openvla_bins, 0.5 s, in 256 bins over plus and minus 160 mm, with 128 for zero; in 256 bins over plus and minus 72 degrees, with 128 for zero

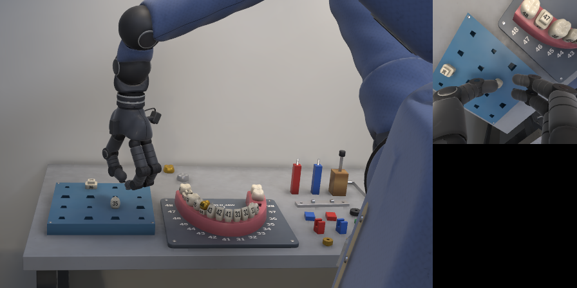R -195 88 1487, -7 95 30, 70 26 -66, 24, tips 0 -24 159, 15 22 160, -15 23 160. Base. Camera 1420, 7 -95 -30

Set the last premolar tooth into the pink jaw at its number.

114 141 132 128 137 130 41 128 128 128 128 128 128 128 128 128 128 128 128
